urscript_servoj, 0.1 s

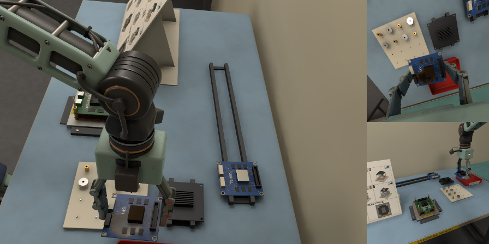R joints 26 29 11 83 -11 66 -97, 548 -192 100, 1 -9 -100, 100 -8 2, 94. Torso joints 225. Base. Camera 585 -499 675, 6 68 -73, 100 1 9
servoj([0.4538, 0.5112, 0.1992, 1.4509, -0.1920, 1.1603, -1.7009])
rq_move(81)
set_torso([0.225])
set_base([0.000, 0.000, 0.0000])

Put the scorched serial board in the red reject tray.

servoj([0.5246, 0.6138, 0.2027, 1.2811, -0.1651, 1.2284, -1.8177])
rq_move(103)
